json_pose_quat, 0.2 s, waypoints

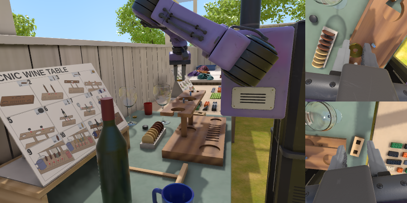R 404 -400 1126, 20 6 -98, 26 -97 0, 40. L 329 -175 1031, 8 -26 -96, -96 -28 -1, 25. Base. Camera 113 773 1153, 35 -91 -24, -94 -34 -5
{"right": {"position": [0.404, -0.400, 1.126], "rotation": [0.015, -0.986, -0.131, -0.102], "gripper": 0.040}, "left": {"position": [0.329, -0.175, 1.031], "rotation": [0.079, 0.794, -0.593, 0.112], "gripper": 0.025}, "base": [0.000, 0.000, 0.000]}

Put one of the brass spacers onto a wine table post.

{"right": {"position": [0.404, -0.399, 1.126]}, "left": {"position": [0.285, -0.186, 1.032], "rotation": [0.088, 0.765, -0.629, 0.110], "gripper": 0.000}}
